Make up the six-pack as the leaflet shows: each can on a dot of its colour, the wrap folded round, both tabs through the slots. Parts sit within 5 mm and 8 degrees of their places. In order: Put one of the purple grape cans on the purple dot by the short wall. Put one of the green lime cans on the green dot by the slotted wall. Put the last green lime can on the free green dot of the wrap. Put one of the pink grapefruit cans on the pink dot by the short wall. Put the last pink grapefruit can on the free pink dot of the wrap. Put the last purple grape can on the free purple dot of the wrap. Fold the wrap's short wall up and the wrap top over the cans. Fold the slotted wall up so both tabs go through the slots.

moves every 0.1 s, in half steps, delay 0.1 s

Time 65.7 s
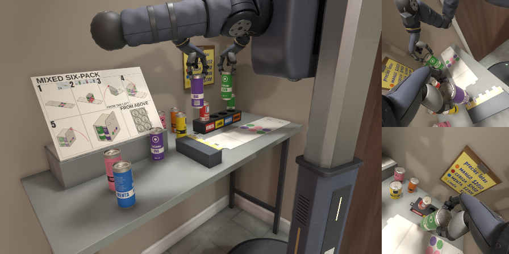C519 R547541541500600500435500576045t515516624i523577625m506576625r490543556l478541551e628540532 L507536492500600500422500437046t516485624i524425625m506424625r490457556l478459551e451496409

R569564549e605520482
R576572552e611516472
R578578554500502500500e608514462
R578582554e598514454
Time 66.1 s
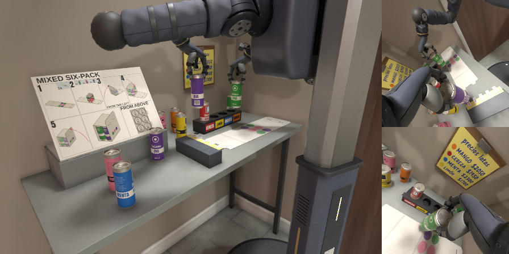C519 R563557553500600499435500576045t515516624i523577625m506576625r490543556l478541551e651544526 L507536492500600500422500437046t516485624i524425625m506424625r490457556l478459551e451496409

R576582552
R573576549
R566568546
R552556539
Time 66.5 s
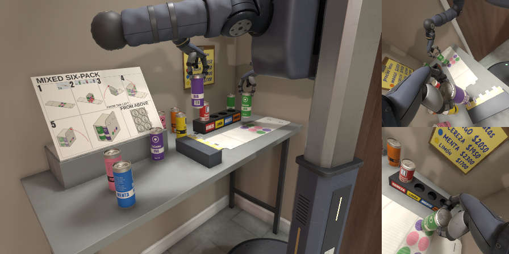C519 R578573563500600499435500576045t515516624i523577625m506576625r490543556l478541551e668544518 L507536492500600500422500437046t516485624i524425625m506424625r490457556l478459551e451496409

R538540530
R523524517
R510514506
R502506501
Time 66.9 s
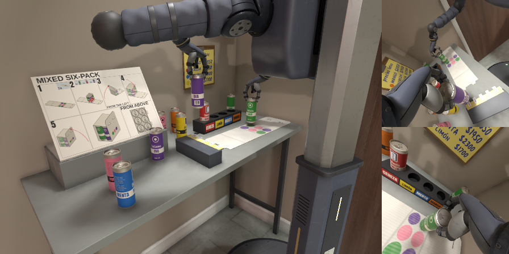C519 R584580568500600499435500576045t515516624i523577625m506576625r490543556l478541551e672543515 L507536492500600500422500437046t516485624i524425625m506424625r490457556l478459551e451496409

R500500500
hold
hold
hold
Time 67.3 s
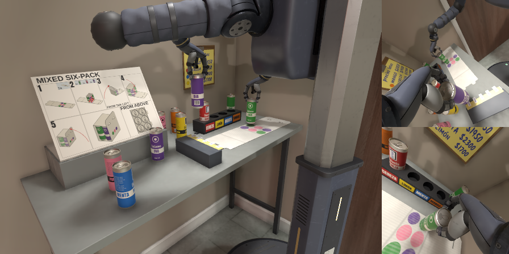C519 R584581568500600500435500576045t515516624i523577625m506576625r490543556l478541551e672543515 L507536492500600500422500437046t516485624i524425625m506424625r490457556l478459551e451496409

hold
R500496498
hold
Rt503526494i499486497
hold
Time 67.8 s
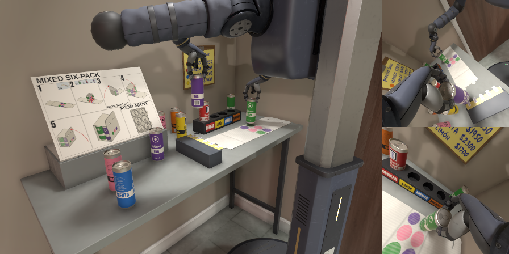C519 R584580568500600500435500576045t515516624i524577625m506576625r490543556l478541551e672543515 L507536492500600500422500437046t516485624i524425625m506424625r490457556l478459551e451496409

hold
R500506498
R500516498
R500520498
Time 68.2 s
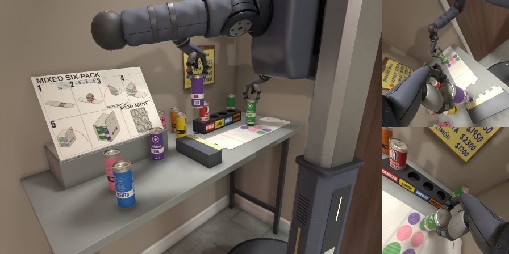C519 R584582568500600500435500576045t515516624i524577625m506576625r490543556l478541551e672544515 L507536492500600500422500437046t516485624i524425625m506424625r490457556l478459551e451496409

R500518498
R501512498
R502506500
hold
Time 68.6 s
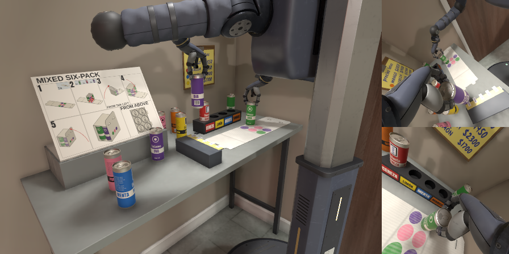C519 R584585568500600500435500576045t515516624i524577625m506576625r490543556l478541551e672544514 L507536491500600500422500437046t516485624i524425625m506424625r490457556l478459551e451496409

hold
R500502500
hold
Rt502520496i498489498m500491498 L502498501
Rt500507499i499496499m500497499 L508500508500502500500
Rt500499500i500501500m500501500 L516504517500504500500
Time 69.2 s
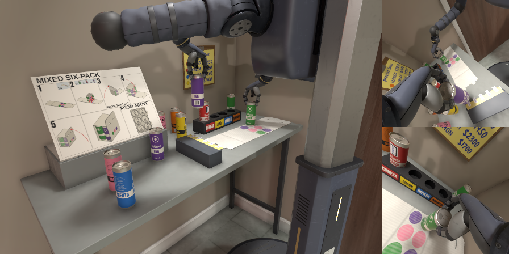C519 R584585567500600500435500576046t516516624i524577625m506576625r490543556l478541551e672544514 L507536492500600500422500438046t516485624i524425625m506424625r490457556l478459551e450497410

Rt500498500i500502500m500502500 L530514530500508500500
R500500500t500497500i500503500m500503500 L543522541500514500500
R500488500t500496500i500504500m500504500 L554532555500518500500
R500472502t500490500i500510500m500510500r500500503l500499501 L563540565500522500500
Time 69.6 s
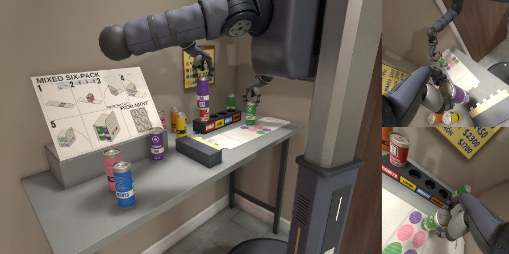C519 R584584567500600500435500576053t516512624i524580625m506580625r490543556l478541551e672544514 L516541500500600500416500445046t516485624i524425625m506424625r490457556l478459551e451506425

R502458510500502500500t500492500i500508500r500499504l501498505 L570548572500524500500
R505452521500504500500t500495500r500498507l501499504 L575550573502526501500
R508454552500508500500r500499504l501499503 L575550575502526500500
R511460582500514500500r500501503l500500502 L575550575500526500500
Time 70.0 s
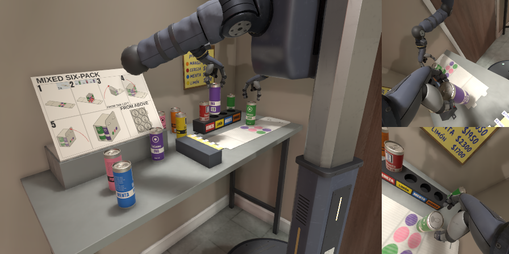C519 R584575573500600500438500578069t515505624i524588625m506588625r490541562l478540555e671542518 L531552516500600499408500462046t516485624i524425625m506424625r490457556l478459551e460519449

R510468604500518500500t500501500r500500502 L575552575500528500500
R507478617500522500500r500500502l500500502 L575552575502530500500e568522595
R500488621500526500500r500500502 L573552573502532500500
R490494622502530500500r500500502l501500502 L573550573502534500500
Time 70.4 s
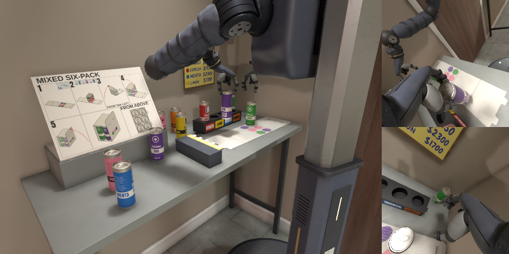C519 R586570597500600499451501587068t515505624i524588625m506588625r490541564l478539558e660538528 L547564532500600499401500483046t516485624i524425625m506424625r490457556l478459551e475524470

R472504616502536500500 L575550573502536500500
R455512605502540500500r500499501 L573548573502538500500
R438520584502542500500l500500501 L568544570502538500500
R426522563502542500500 L560538564502538500500
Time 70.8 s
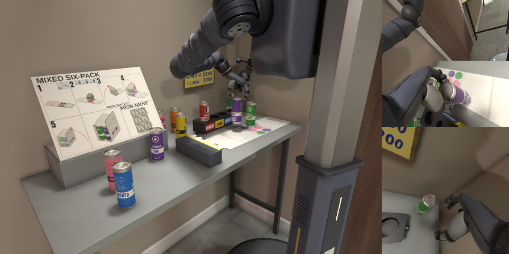C519 R577572620500600499477501597068t516505624i524588625m506588625r490541566l479539559e637534537 L563575548500600499401500511046t516485624i524425625m506424625r490457556l478459551e498526488

R430520535504536499500 L549528550502534500500e604470558
R442514516504528499500 L535520535502528500500e585462546
R464512504502518500500 L519512520502518501500e554470528
R480508501502508500500 L511506510e528484514
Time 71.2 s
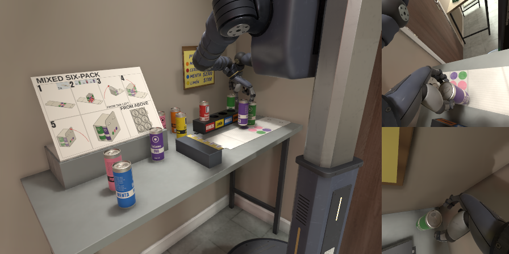C519 R565576625500600499498501600068t516505624i524588625m506588625r490540566l478539560e619529539 L571580556500600500405500532046t515485624i524425625m506424625r490457556l478459551e516519498

L501502504e507494504
R498502499 Le499498502
hold
hold
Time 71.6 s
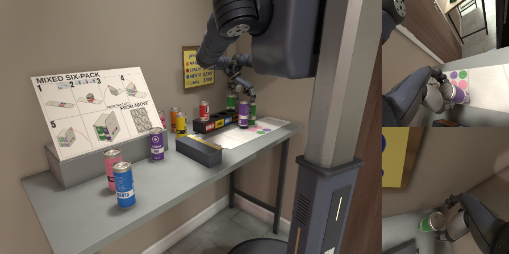C519 R564577625500600500499500600068t516505624i524588625m506588625r490540566l478539560e618529539 L571580557500600500405500532046t515485624i524425625m506424625r490457556l478459551e517518498

R500514498t499504500i500495500m500496500 L507504503
R499530496t499512500i500487500m500488500 L510512506
R497540497t500512500i500487500m500488500 L512516505e524494507
R500536498t500511500i500489500m500488500 L507516504e520494506
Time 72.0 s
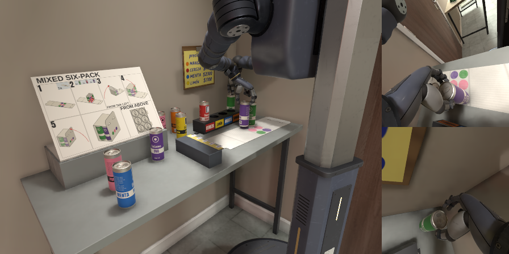C519 R564582625500600500499500600049t515514624i524578625m506579625r490540566l478539560e616529538 L573583558500600500405500532046t515485624i524425625m506424625r490457556l478459551e521518499

R500524498t500498500i500495500m500495500 L503512503e516496507
R500514498t501505499i499497499m500498499 L502508501
R500506498500502500500t502519497i499492499m500494498r500500498l500500498
R500502500t503533493i498487498m500489497r500500497l501500497 L500498502
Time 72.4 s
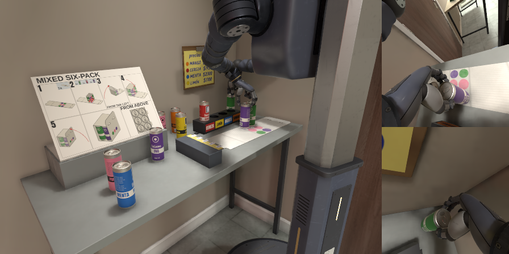C519 R564586624500600500499500600047t514514624i524576625m506576625r490540566l478539559e616530537 L573585558500600500405500532046t515485624i524425625m506424625r490457556l478459551e523518500

Rt503534492i498485497m500487496
Rt503534491i498481496m500484495r500500497l501501497
Rm500483495r500500497 L500500500t501480497i499509499m500511497
Rt504532491m500484495l500500498 L500498500t500493499i500503499m500504499
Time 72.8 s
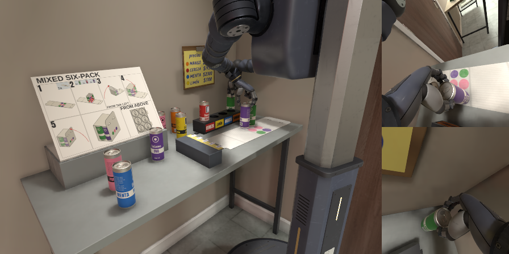C519 R564585624500600500500500600045t514516624i524576625m506575625r490540562l479540555e615530537 L573585559500600500405500532046t515485624i524425625m506424625r490457556l478459551e524518500

Rt504531492i498482496r500500497l500500498 Lt500501500i500499500m500499500
Rt504529493i498483497m500486496l500500498 L498496500t500502500i500498500m500498500
Rt503527494i498484497m500487497r500501497l500501498 L498494500t500503500i500497500m500497500
Rt503525495i498485498m500488497l500501498 L500486500t500503500i500496500m500496500
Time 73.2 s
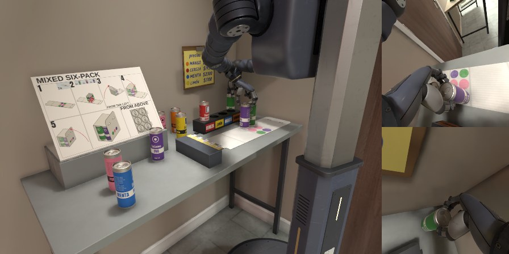C519 R564585624500600500500500600045t515516624i525576625m506575625r490541559l479540553e615530537 L573584559500600500405500532051t516488624i524422625m506421626r490457556l478459551e523517500

Rt503524495i498486497m499489497r500501498 L498474499t500509500i499490500m500490500r500502503l500500503
Rt503523495 L492464494t500507500r500501503l500501503
Rt503522496i498487498r499501499l500501499 L484458485t500504500r500502507l501502506
Rm500490498 L468462470r500500504l500501504e425488489
